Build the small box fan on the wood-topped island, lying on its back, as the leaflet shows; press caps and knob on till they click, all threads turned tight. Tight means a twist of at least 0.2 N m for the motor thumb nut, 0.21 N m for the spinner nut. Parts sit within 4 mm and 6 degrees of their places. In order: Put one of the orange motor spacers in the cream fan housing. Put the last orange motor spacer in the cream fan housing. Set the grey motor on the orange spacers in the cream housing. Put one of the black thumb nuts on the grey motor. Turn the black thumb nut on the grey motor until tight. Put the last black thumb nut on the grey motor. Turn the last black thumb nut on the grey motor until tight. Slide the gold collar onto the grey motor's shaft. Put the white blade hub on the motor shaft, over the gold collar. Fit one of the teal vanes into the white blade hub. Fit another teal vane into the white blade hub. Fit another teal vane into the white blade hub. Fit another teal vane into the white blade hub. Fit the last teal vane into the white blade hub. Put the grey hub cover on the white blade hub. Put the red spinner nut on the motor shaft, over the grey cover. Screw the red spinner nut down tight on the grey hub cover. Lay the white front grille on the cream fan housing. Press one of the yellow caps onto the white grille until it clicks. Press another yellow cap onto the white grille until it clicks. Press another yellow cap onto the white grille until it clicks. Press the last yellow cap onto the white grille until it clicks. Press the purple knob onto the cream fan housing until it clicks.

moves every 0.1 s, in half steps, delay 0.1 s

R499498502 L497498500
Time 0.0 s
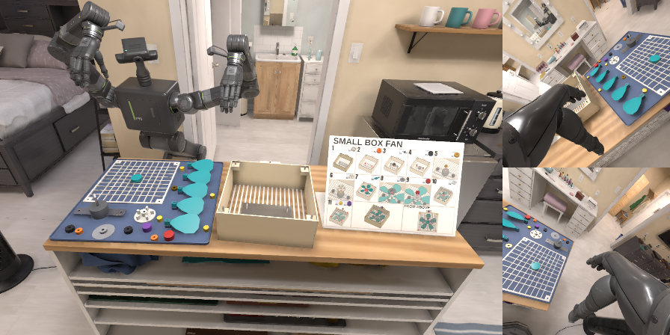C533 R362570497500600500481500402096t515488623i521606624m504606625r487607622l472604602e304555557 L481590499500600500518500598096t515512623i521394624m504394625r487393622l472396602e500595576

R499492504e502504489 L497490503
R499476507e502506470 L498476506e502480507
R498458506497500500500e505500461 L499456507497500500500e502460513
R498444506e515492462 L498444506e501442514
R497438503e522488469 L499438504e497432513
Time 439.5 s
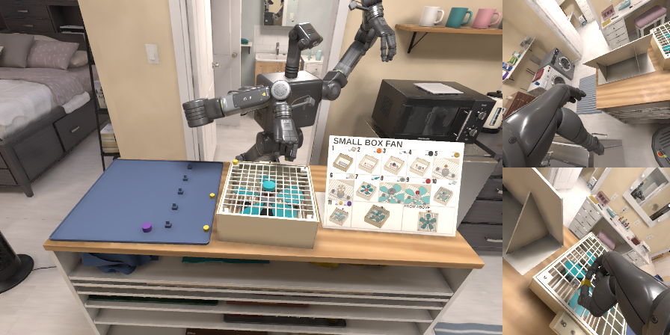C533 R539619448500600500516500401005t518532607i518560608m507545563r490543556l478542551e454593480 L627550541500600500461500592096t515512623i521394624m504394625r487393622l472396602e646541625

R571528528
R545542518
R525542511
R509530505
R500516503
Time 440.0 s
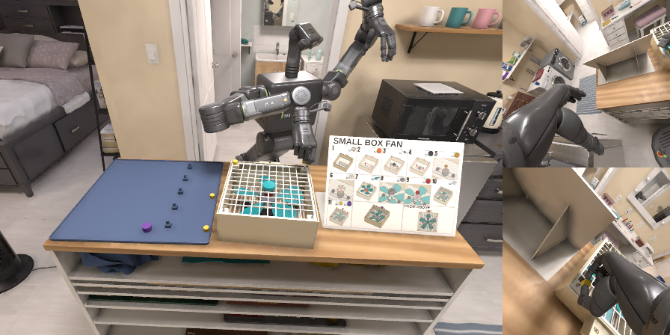C533 R553626453499600500516500401005t518532607i518560608m507545563r490543556l478542551e470593472 L627550541500600500461500592096t515512623i521394624m504394625r487393622l472396602e646541625

hold
hold
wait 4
R499502502
R502502501
R502504501
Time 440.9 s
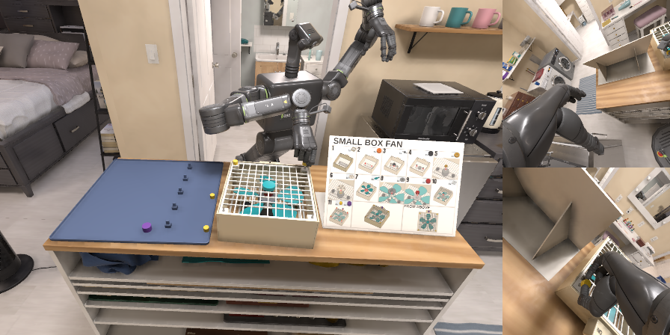C533 R554627453500600500517500401005t518532607i518560608m507545563r490543556l478542551e470595472 L627550541500600500461500592096t515512623i521394624m504394625r487393622l472396602e646541625

R499506502
R499508502
R496508502e513494498
R497506500e511496496
R497508500
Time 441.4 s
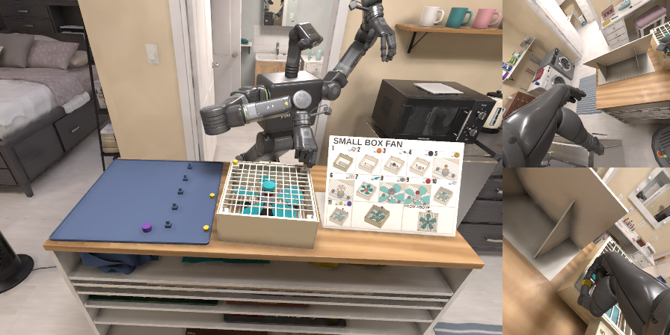C533 R554629453500600500517500401005t518532607i518560608m507545563r490543556l478542551e470595472 L627550541500600500461500592096t515512623i521394624m504394625r487393622l472396602e646541625

R499512502
R499510502
R496508502
hold
hold
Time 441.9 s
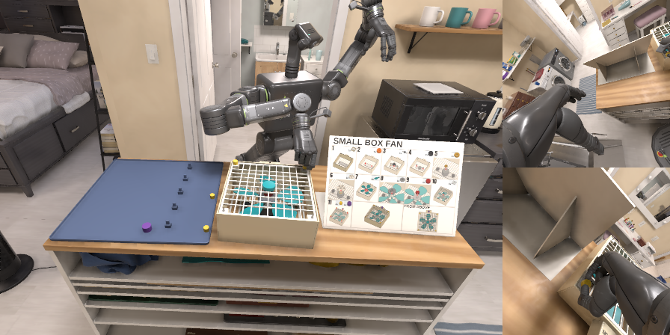C533 R554631453500600500517500401005t517532607i518560608m507545563r490543556l478542551e470596472 L627550541500600500461500592096t515512623i521394624m504394625r487393622l472396602e646541625

hold
R497502500
R497506500
R497508500
R497512500
R497514500
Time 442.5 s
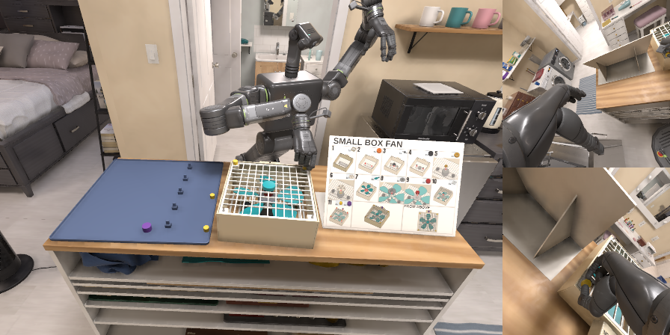C533 R554631453500600500517500401005t517532606i518560608m507545563r490543556l478542551e470596472 L627550541500600500461500592096t515512623i521394624m504394625r487393622l472396602e646541625

R496518502
R497518500
R497522500
R497500500500500500500
hold
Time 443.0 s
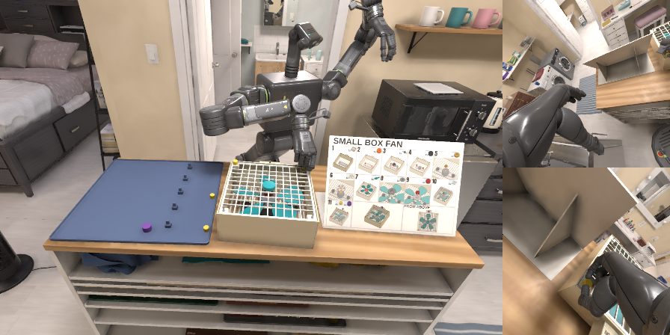C533 R554632453500600499517499401005t517532606i518560608m507545563r490543556l478542551e470596472 L627550541500600500461500592096t515512623i521394624m504394625r487393622l472396602e646541624

hold
hold
hold
hold
Rt500504498i501493497
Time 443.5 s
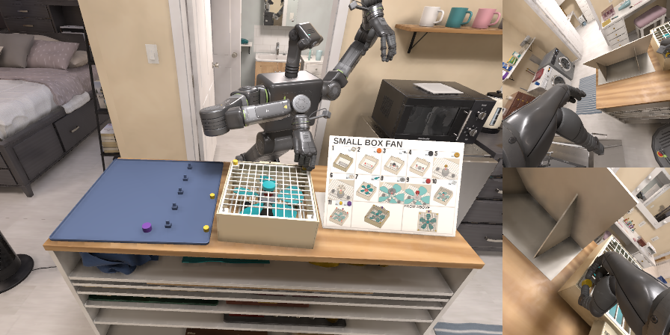C533 R554632453500600499517499401005t517532606i518560608m507545563r490543556l478542551e470596472 L627550541500600500461500592096t515512623i521394624m504394625r487393622l472396602e646541625

R497498500t500502499i501495498
R496496502m500500501r500499501l501499501
R496494502t500502498m500500502
R496494502
hold
R496500502t500503498i501494497
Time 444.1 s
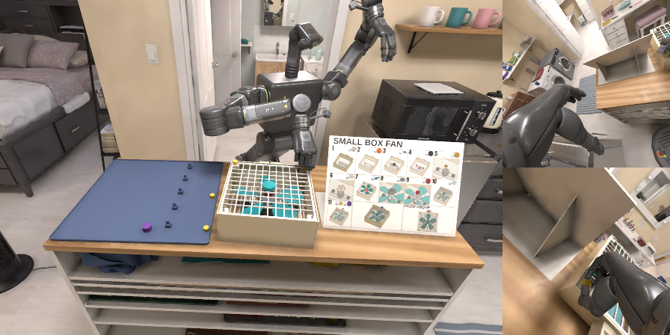C533 R554631453500600499517499401005t517532607i518560609m507545565r490542557l479541552e470596472 L627550541500600500461500592096t515512623i521394624m504394625r487393622l472396602e646541625

R496500502500500500500m500500499
Rr500501499l500501499
Ri501493496
Rm500500499
hold
Rt500502499i501495497
Rt500501499i500498499
Rt500499500i500501500m500500501
Rt500498500
R497498500t500497501i500502500
Rt500497500i500503500
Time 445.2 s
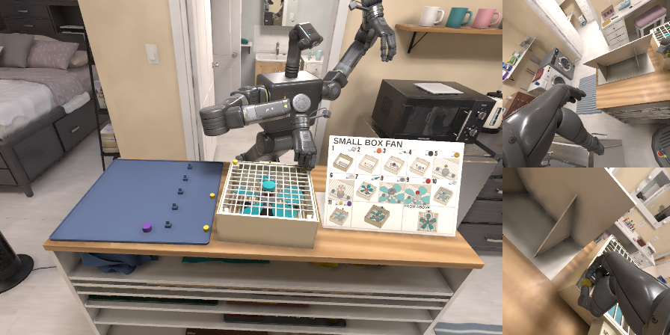C533 R554631453500600500517500401007t517531607i518561609m507545564r490543556l478542551e470596472 L627550541500600500461500592096t515512623i521394624m504394625r487393622l472396602e646541625

R499496502t500495500i499506500m500500501r500499501l500500501
R496482502i499506499m500499505r500498503l500498504
R489466501t500498500m500499507r500499503l500499503
R469464496500502500500i500501499m500499507r500499506l501498505
R444472494500504500500m500500505r500499505l500500503
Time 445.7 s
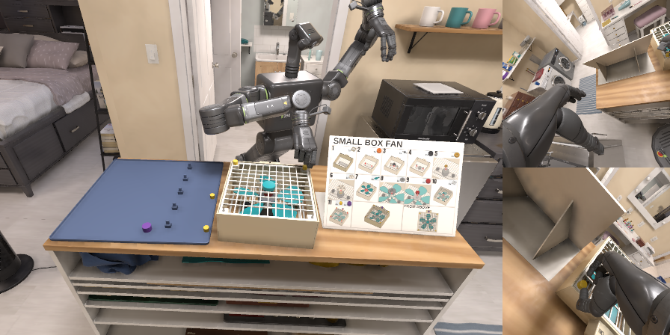C533 R553627453500600500517500401015t517526607i517568608m507544570r490542559l478540554e470595472 L627550541500600500461500592096t515512623i521394624m504394625r487393622l472396602e646541625

R409484489500506500500r500500503l500500503
R378494484500508500500r500500502l500500502
R357502481501508498500m500500501r500500502
R351504481501508498500
R350504480500508500500l501500501
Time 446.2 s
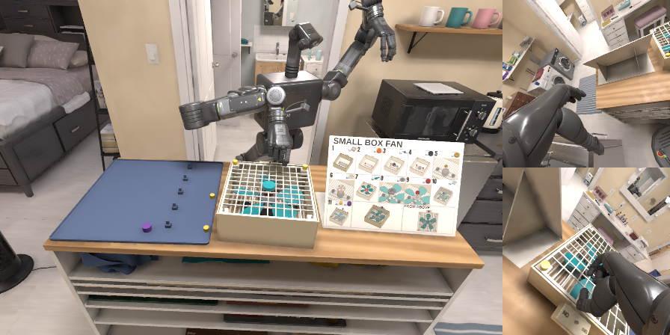C533 R528625449501600500511500401015t517526607i517568608m507544574r490541565l478540558e450596483 L627550541500600500461500592096t515512623i521394624m504394625r487393622l472396602e646541625

R348504479500510500500
R348504479502510501500l501499501
R348506479500510500500
R356516480500508500500
R367532482500508500500
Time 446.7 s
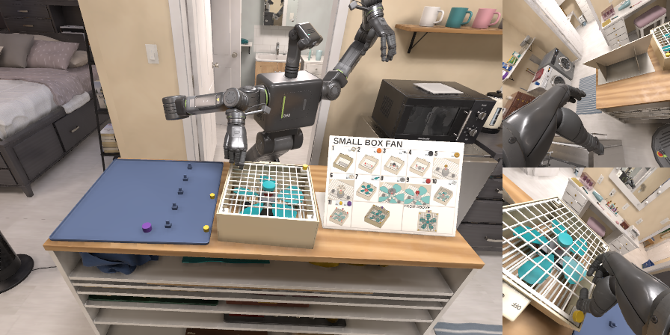C533 R492626445501600500503500400015t517526607i517568608m507544574r490541566l479539560e427600509 L627550541500600500461500592096t515512623i521394624m504394625r487393622l472396602e646541625

R394558487e470506567
R419582490499504502500e481506552
R447592494e488504535
R466590497500504500500e493504517
R482572500e499500504
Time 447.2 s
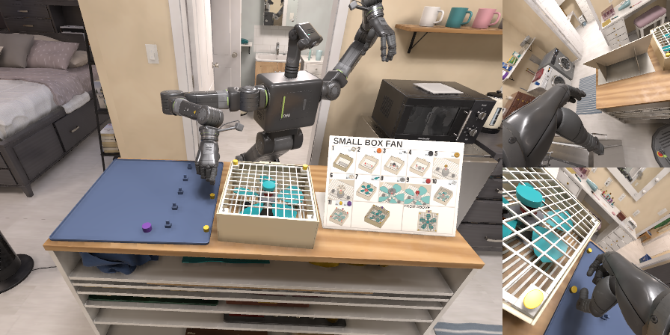C533 R471642442500600500500500400015t517526607i517568608m507544574r490541566l479539560e419601527 L627550541500600500461500592096t515512623i521394624m504394625r487393622l472396602e646541625

R492552501
R496530502
hold
hold
hold
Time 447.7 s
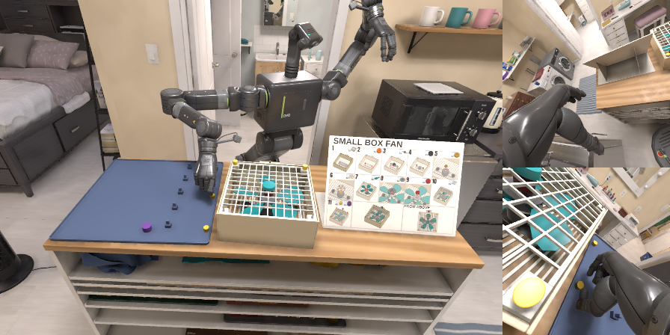C533 R470651442500600500499500400015t517526607i517568608m507544574r490541566l479539560e419601528 L627550541500600500461500592096t515512623i521394624m504394625r487393622l472396602e646541625

R497508500
R496518499
R496526499
R496528499
R497526500
R497522500
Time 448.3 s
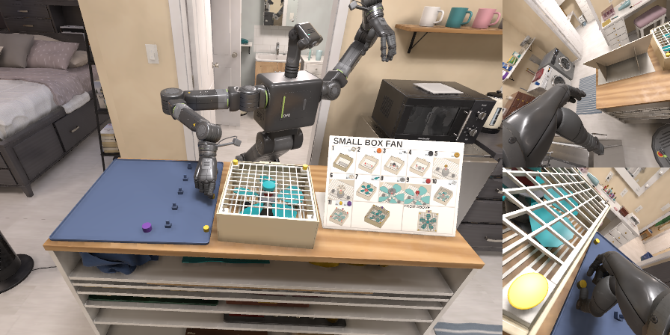C533 R470656441500600500499500400015t517526607i517568608m507544574r490541566l479539560e419600528 L627550541500600500461500592096t515512623i521394624m504394625r487393622l472396602e646541625

R496514502
hold
hold
hold
R499500502500498500500t500503500i500497500
Rt501505500i501495500
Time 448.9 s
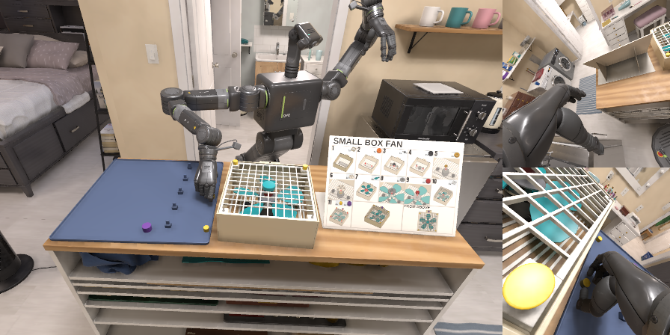C533 R470658442500600500499500400015t517526607i517568608m507544574r490541566l479539560e419600528 L627550541500600500461500592096t515512623i521394624m504394625r487393622l472396602e646541625

Ri501495500
Ri500495500
Rt500502500i500495500
Ri501495500
Ri500499500
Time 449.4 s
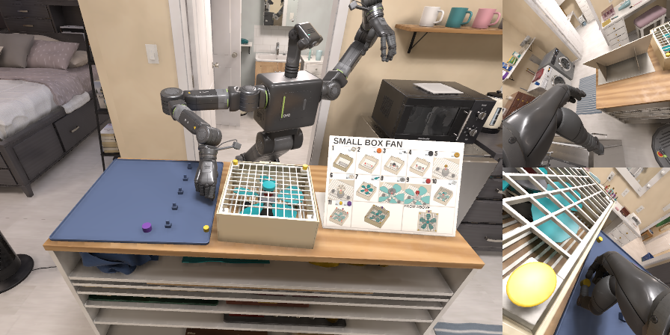C533 R470658442500600500500500400006t518531607i518561608m507544574r490541566l479539560e419600528 L627550541500600500461500592096t515512623i521394624m504394625r487393622l472396602e646541625

Rt500501498i500498498m500500499l500500499
Rt500502498i500497498m500500497r500500498l500500498
Rt501504498i501495498r500500497l500500497
Rm500500497r500500497
Rt500504498i501494498m500500497r500500497l500501498
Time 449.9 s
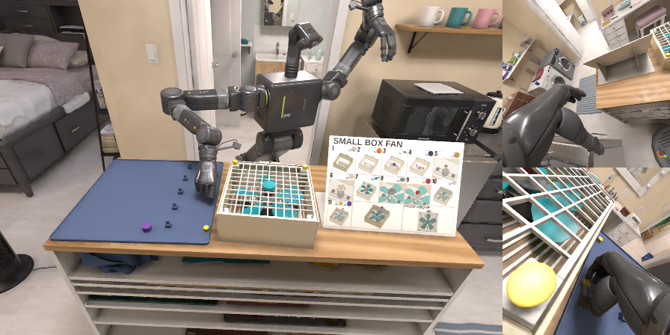C533 R470658442500600500499500400005t518532606i518560608m507544571r490541563l479539557e419600528 L627550541500600500461500592096t515512623i521394624m504394625r487393622l472396602e646541625

Rt500505498m500500497r500500497l500501498
Ri501493497m500500497r500500497l501501498
R496494499t500506497i501492496m500500497l500501498
R497480497t501507496m500500497r500501498l500501498
R498456493t501506497m500500497r500501498l500501498
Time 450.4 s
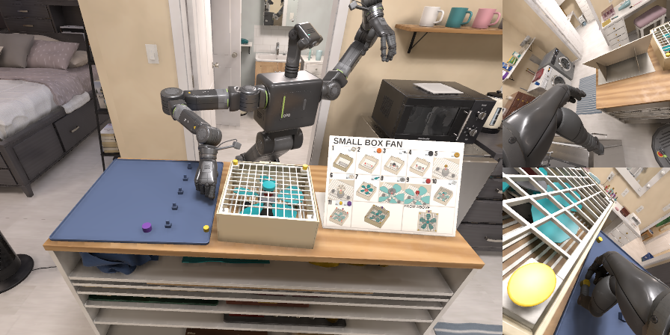C533 R470658442500600501499501400005t518532607i518559608m507544567r490541560l479540554e419600528 L627550541500600500461500592096t515512623i521394624m504394625r487393622l472396602e646541625

R503432487t500503498i501495498r500501498l500501498
R508412470i501496498m500501499
R516398445
R523396422m500500501r499501500l500500501
R529400406
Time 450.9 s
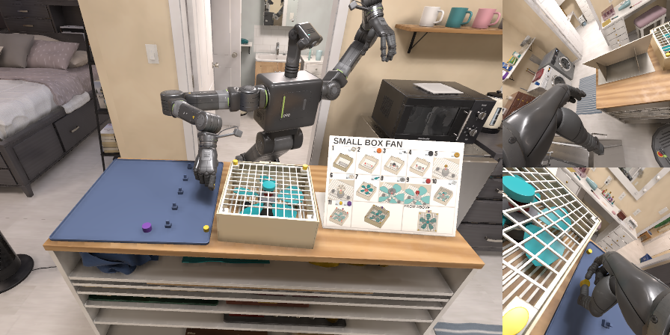C533 R472641436500600500499500400005t518532607i518559608m507545564r490542557l478542552e421601522 L627550541500600500461500592096t515512623i521394624m504394625r487393622l472396602e646541625

R533414396
R537430388497500500500e573482383
R535452390i501494497m500500499l501500499
R530468399t500505497m500501499r500500499
R526492416i501493496
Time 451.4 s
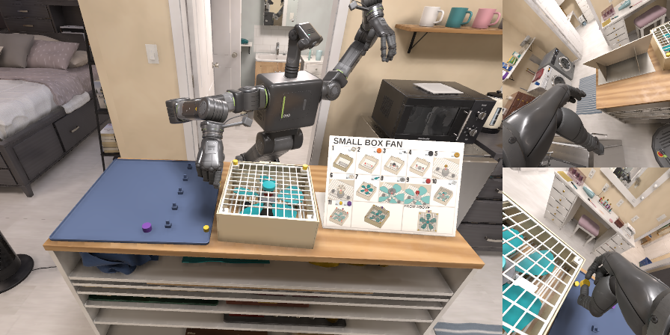C533 R480622410500600500500500400005t518532607i518559608m507544565r490542557l478542552e435598497 L627550540500600500461500592096t515512623i521394624m504394625r487393622l472396602e646541625

R520514435t500506497i501492496m500501499r500501499l500500499
R510532455t501507496m500500499r500501499
R504538474
R499532489t501506497
Rt500504498i501494497
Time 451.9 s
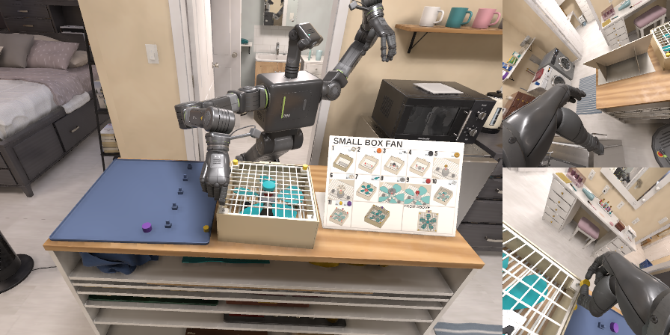C533 R485624395500600500500500400005t518532607i518559608m507545563r490543556l478542551e445598486 L627550541500600500461500592096t515512623i521394624m504394625r487393622l472396602e646541625

Rt500502498i501496498
Rm500500501r500500501l500500501
Rr500499501
Rm500499502
hold
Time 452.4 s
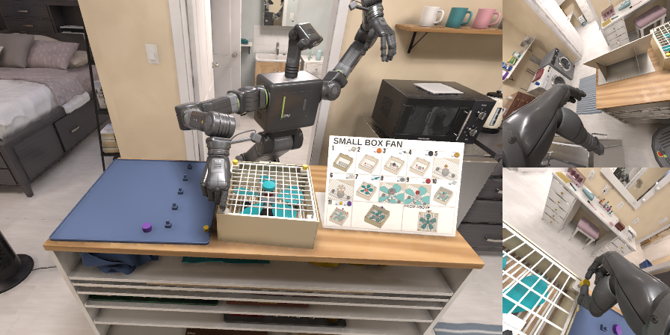C533 R485626395500600499499499400005t518532607i518560608m507545564r490542557l478542552e445599486 L627550541500600500461500592096t515512623i521394624m504394625r487393622l472396602e646541625

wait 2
R496502502
R497504503
R497506503
R499508502
R497508500
R496510502
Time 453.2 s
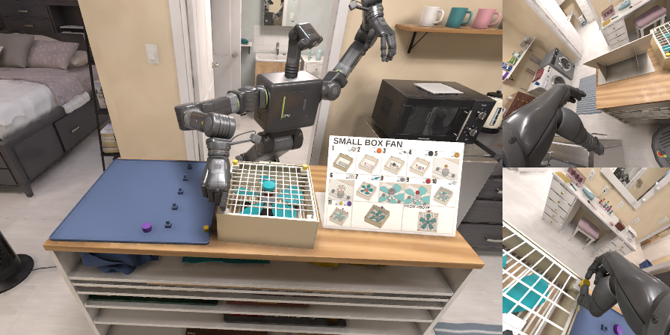C533 R485628395500600499499499400004t518532607i518560608m507544565r490542557l478542552e445599486 L627550541500600500461500592096t515512623i521394624m504394625r487393622l472396602e646541625

R496510502
R496512502
R496512502
R496512502
R497508503
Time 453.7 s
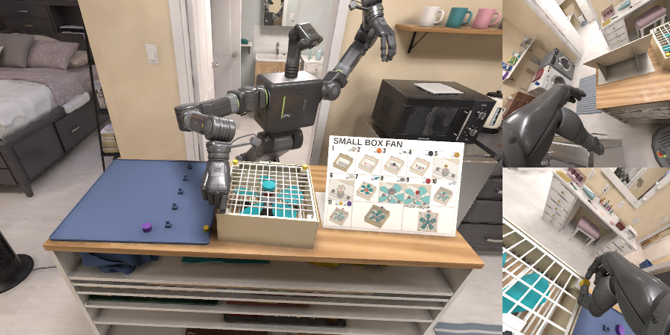C533 R485630395500600500499500400004t518532607i518560608m507544565r490542557l478542552e444600487 L627550541500600500461500592096t515512623i521394624m504394625r487393622l472396602e646541625

R499504502
hold
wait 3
R499502502
hold
hold
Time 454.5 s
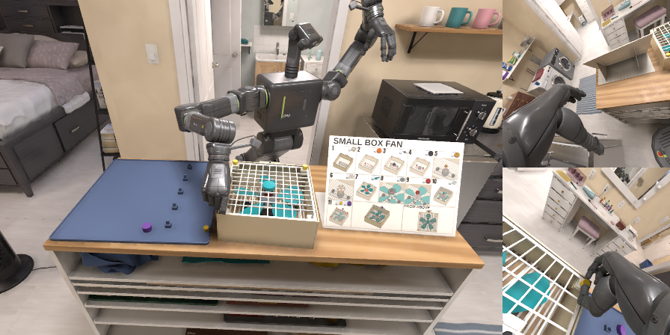C533 R485631395500600499499499400004t518532606i518560608m507544565r490542557l478542552e444600487 L627550541500600500461500592096t515512623i521394624m504394625r487393622l472396602e646541625

R496504502i501495497r500500501l501499501
R496508502t500503499i501494497m500501499r500501500l501500500
R496510502t500504498i501493496r500501499
R496514502t500505498i501492496m500501498l500501499
R496516502
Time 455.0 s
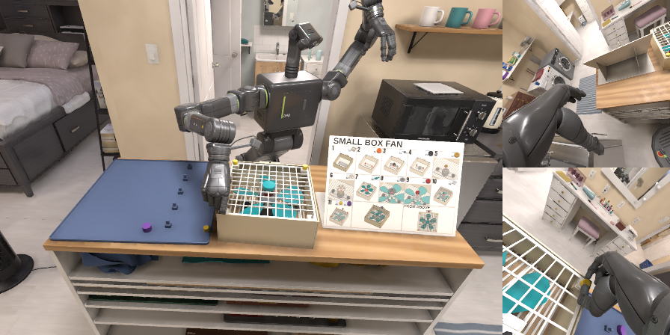C533 R485631395500600499499499400005t518532606i518560608m507545564r490543557l478541552e444600487 L627550541500600500461500592096t515512623i521394624m504394625r487393622l472396602e646541625

R496520502t501506497i502491495r500500499l500500499
R496522502i502491496
R497524500
R497502500500500500500t500506498
R497500500502500501500
